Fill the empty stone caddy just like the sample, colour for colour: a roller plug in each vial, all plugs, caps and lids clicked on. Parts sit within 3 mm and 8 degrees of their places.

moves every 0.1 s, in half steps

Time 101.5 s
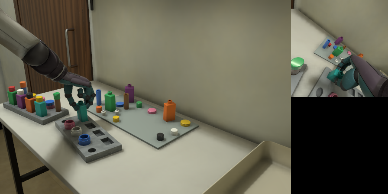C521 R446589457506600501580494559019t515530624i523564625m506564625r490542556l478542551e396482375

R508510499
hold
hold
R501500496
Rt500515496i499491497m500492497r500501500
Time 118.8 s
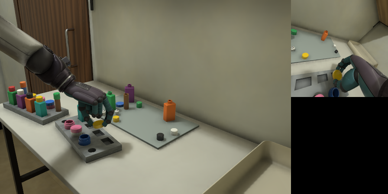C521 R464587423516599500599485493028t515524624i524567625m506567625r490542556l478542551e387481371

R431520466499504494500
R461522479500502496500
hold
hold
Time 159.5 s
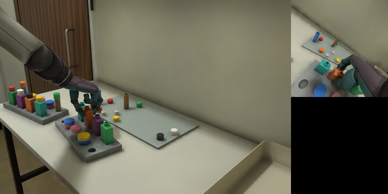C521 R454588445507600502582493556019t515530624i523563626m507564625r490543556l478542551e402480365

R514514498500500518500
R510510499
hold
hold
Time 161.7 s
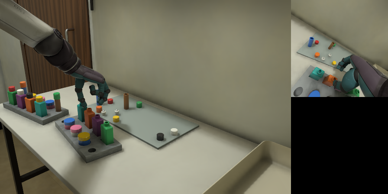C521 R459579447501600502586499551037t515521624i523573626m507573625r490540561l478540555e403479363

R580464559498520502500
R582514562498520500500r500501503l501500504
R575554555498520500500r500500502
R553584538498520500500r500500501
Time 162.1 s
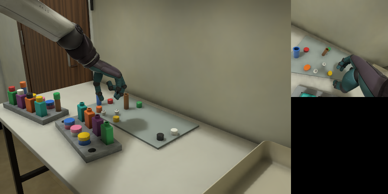C521 R472581457500600500591500541037t515521624i523573626m507573625r490540566l479539559e409482375

R533596522500518500500
R515586510500514498500
R504568501
R502542498
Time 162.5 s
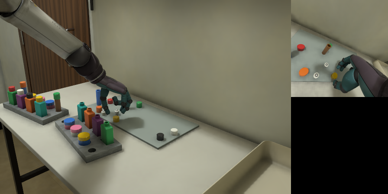C521 R475594459500600499594500535037t515521624i523573626m507573625r490540566l479539560e412488387

hold
hold
R500500498
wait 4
R500496498
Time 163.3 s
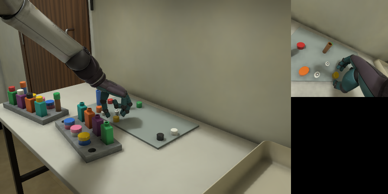C521 R475596459500600499594500534037t515521624i523573626m507573625r490540566l479539560e412489389

hold
hold
hold
hold
R502518498t500512500i500487500m499488500
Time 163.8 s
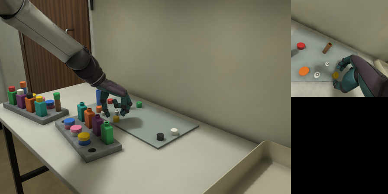C521 R475596459500600499594500534037t515521624i523573626m507573625r490540566l479539560e412489389

R502534498
R501532496500500502500t500512500m500487500
R500514498t500504500i500494499m500494500
R500502496t501505498m500498499
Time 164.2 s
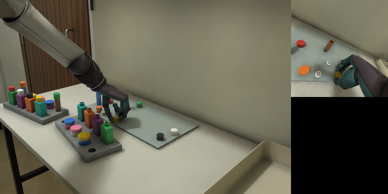C521 R475600459500600500594500534017t515529625i524561626m506561626r490540566l479539560e413490391

Rt501512496i499494498m500496497r500500497l500500497
Rt502517494i499492497m500494496
Rr500500497
Rr500500497l501500498
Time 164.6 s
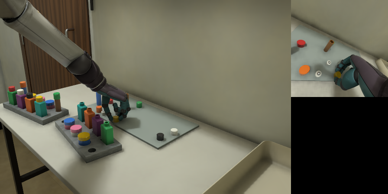C521 R475600459500600500594500534015t515531624i524560626m506562625r490540563l479539557e413490391

Rr500500497l501501498
Rr500500497l501501498
Rr500500497l500500498
R500486498502500498500
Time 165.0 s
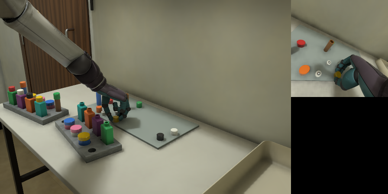C521 R475600459500600500594500534015t515531624i525560626m506562625r490540560l479540554e413490391

R500464498501500496500t502515495r500501497l500500498
R494434497503502490500t502512497i498494498l500501498
R485406496506504483500t501510497i498495498m500495498
R467392496509506477500r499501499l500501499
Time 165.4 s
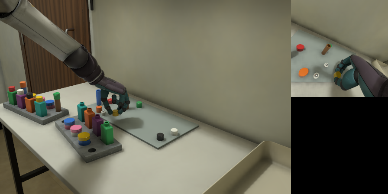C521 R474592459504600501594496534016t515531624i524560626m507562625r491541557l479541552e409487387

R447390494511506472500
R420410492511506472500r499502499l500501499
R396438489510506471500t502513496i499493498m499494498
R383472486509506473500t502515496
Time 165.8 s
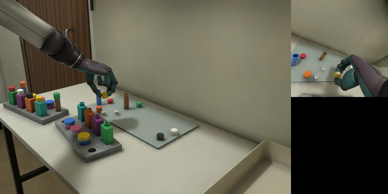C521 R464576459519598507593479530016t515531624i524560625m506562625r490543556l478542551e399482376

R381496484509506473500m499493497
R399514484507506477500i498492497m500493497e477498497
R428528487506504481500
R459528491504502487500
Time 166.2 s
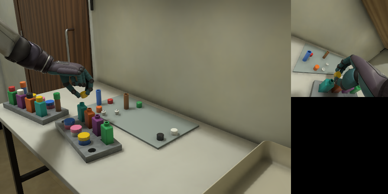C521 R447577457533594510590465525015t515531624i524560625m506562625r490543556l478542551e395482374

R481520494t502512496i499493498m500494498
Rt501510497i499495498m500496498
hold
hold
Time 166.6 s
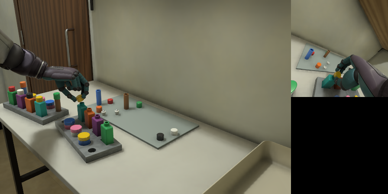C521 R445579456536593511589462525016t515531624i524561625m506562625r490543556l478542551e394482376

Ri499494499
R500500498
R500506498
R500512498500502500500
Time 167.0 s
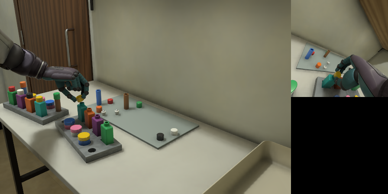C521 R445580456536593511589462525016t515531624i524561626m506562625r490543556l478542551e394482377

R504514500
R510508499
R510504499
R508502499500500502500
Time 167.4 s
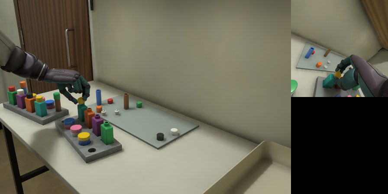C521 R446582457536593510589462524016t515531624i524561626m506562625r490543556l478542551e394483379

R504504500499500510500
R506504499494500521500
R508504499492500531500
R510504499489500540500
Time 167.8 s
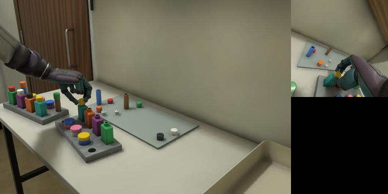C521 R446583457528596508592471525016t515531624i524561626m506562625r490543556l478542551e395482378

R510502499489500546500
R510502501489500546500
R508500501492500533500
hold
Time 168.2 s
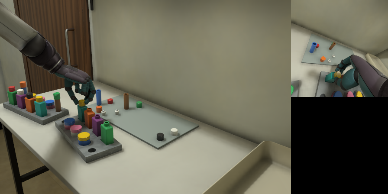C521 R447583457504600502597495525016t515531624i524561626m506562625r490543556l478542551e399482376

hold
hold
hold
R500498496t501508498i499495498m500496499
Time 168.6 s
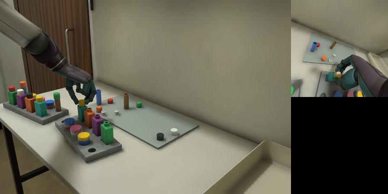C521 R447583457501600501597498526016t515531624i524561626m506562625r490543556l478542551e400482376

R500496496t500503500i500498500m500499500
R500494496t500499500i500501500m500501500
R500490498t500497500i500503500m500503500
R502478498t500495500i500505500m500505500
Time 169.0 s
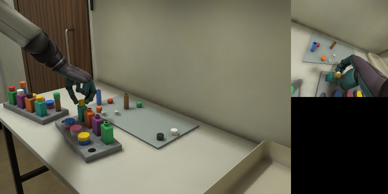C521 R447583457502600501597498526019t515529624i524562626m506564625r490543556l478542551e400482376

R504468498t500493500i500511500m500508500r500498504l500498504
R510468497501500496500t500496500i499508500m500505500r500499504l500499503
R518474498503500492500i499504499r500498507l501498505
R526484501502500486500l500500503
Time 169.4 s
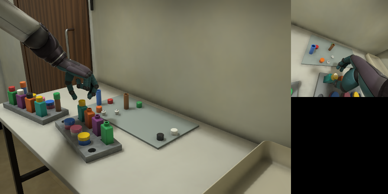C521 R448578457503600502597496526033t515523624i524571626m506571625r490541560l478540555e400481374

R530490500504500483500i500499500r500499505l500500503
R526502501r500500502l500500502
R518510498501500492500r500500502
R508518497l501500501
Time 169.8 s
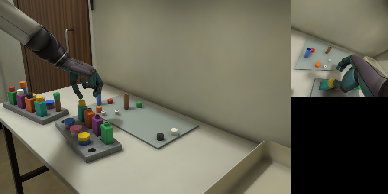C521 R452578458510599503596489526032t515523624i523570626m506571625r490540565l478540558e399482375

R501520496l501500501
R497522494
R497524494l500499501
hold
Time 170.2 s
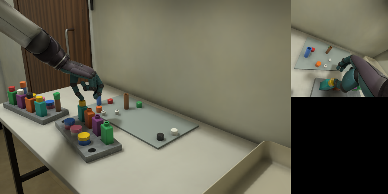C521 R452580457511599503596489526030t515526623i523570626m506571625r490540566l479540559e399482376

R500520496500500498500t501497501
R501520496t501495502
Rt501494502
Rt501493502
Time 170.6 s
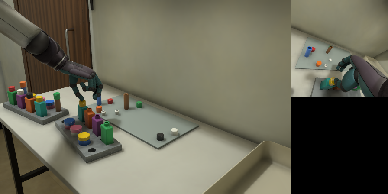C521 R452580457511599504596488526028t515528623i523570626m506571625r490540566l478539559e399482376

Rt501492502
R504510498t501489502i500502500m500502500
R506494497t501487502
R506484499t501487502
R504478500t501489502
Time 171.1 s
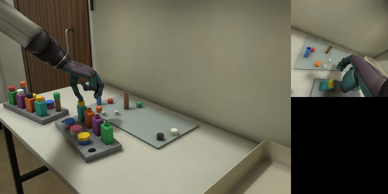C521 R453579457511599503596489526038t515519625i524572626m506572625r490540566l478539559e399482375

R514482496500502500500
R533490490500508502500t500503500
R562502480500514502500t499507499
R589510473500520504500
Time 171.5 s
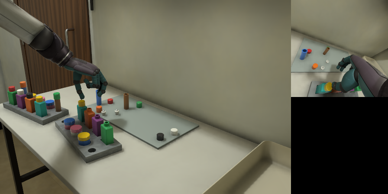C521 R457577457511599502597489523040t515517625i524572626m506572625r490540566l478539559e400482375

R608514465500524504500t500504499
R620516457501526506500t500502499
R621516451501528506500
R622518447501528506500
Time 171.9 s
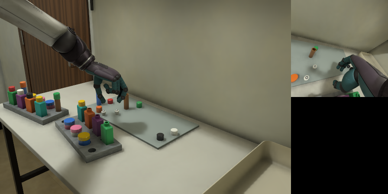C521 R475580451508600501599492509036t515521624i524572626m506572625r490540566l478539559e405484380

R618520441501528506500
R615520437501528506500
R613524434501528506500
R610528430501528506500
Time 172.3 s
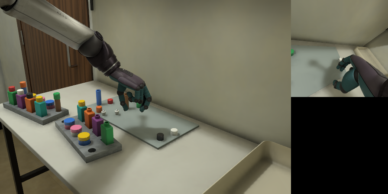C521 R494584442504600500600496493036t515521624i524572626m506572625r490540566l478539559e412487385

R602536431501528506500
R590544432501526506500
R570550445500522504500
R544552464500516502500
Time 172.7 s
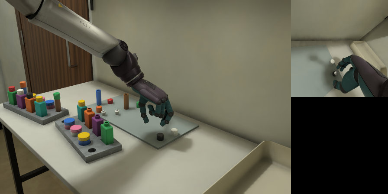C521 R509590431500600500598500478036t515521624i524572626m506573625r490540566l478539559e421491389

R522542481500510502500
hold
R503510496
hold
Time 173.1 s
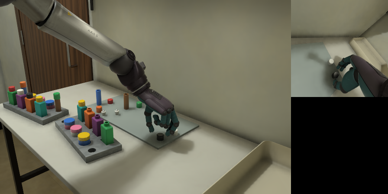C521 R512596429499600500597501474036t515521624i524572626m506573625r490540566l478539559e424494392

hold
hold
R498518498t500505500i500493500m500494500
R498534498t500511500i500487500m500488500
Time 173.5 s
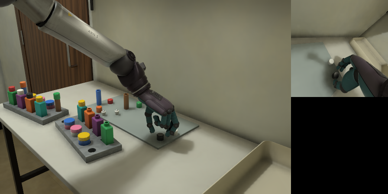C521 R512597429500600500597500474030t515524624i524568626m506569625r490540566l478539559e424494393

Rt500511500i500487500m500488500
R500514500t500510500i500493499m500495500
Rt500499500i500498499
Rt501506498i499496498m500497498r500500499l501500499
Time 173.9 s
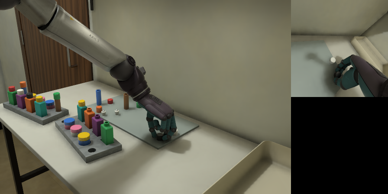C521 R512600429500600500597500474018t515529625i524561626m506563626r490540566l478539559e425495394

Rt501511496i499493498m500494497r500500497l501500497
Rt502516495i499492498m500493497
Rr500500497l501500497
Ri498492497m499492497r500500497l501501498
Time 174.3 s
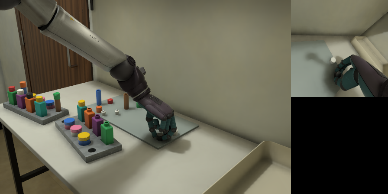C521 R512600429500600500597500474015t515530624i524560626m507562625r490540562l479539556e425495395

Rl501501498
Rr500500497l500500498
R500486498500498498500
R498462498500496496500m500493498r500501497l500500498
